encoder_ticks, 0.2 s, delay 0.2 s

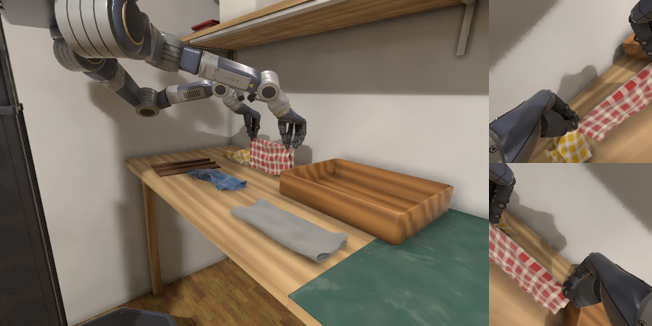R joints -49 88 106 74 -59 -41 -52, 649 -79 891, 10 2 -99, 99 12 10, 0, tips 13 35 125, 19 47 124, 5 50 125, -12 47 122, -28 49 109. L joints 30 61 -70 76 34 -64 34, 652 135 892, 10 -1 -99, -99 12 -10, 0, tips 16 -42 125, 25 -51 126, 5 -50 126, -13 -47 121, -28 -49 109. Torso joints 554. Base. Camera 0 -721 1070, 56 78 -27, 82 -58 1
1492,3054,3258,2894,1379,1584,1458,0,13,35,125,19,47,124,5,50,125,-12,47,122,-28,49,109,2393,2746,1252,2916,2432,1325,2440,0,16,-42,125,25,-51,126,5,-50,126,-13,-47,121,-28,-49,109,554,0,0,2048

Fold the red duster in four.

1499,3065,3242,2880,1373,1587,1466,0,18,61,115,20,36,119,5,44,122,-12,47,122,-28,49,109,2387,2760,1268,2911,2433,1331,2436,0,17,-67,115,20,-37,121,5,-42,122,-13,-47,121,-28,-49,109,555,0,0,2048
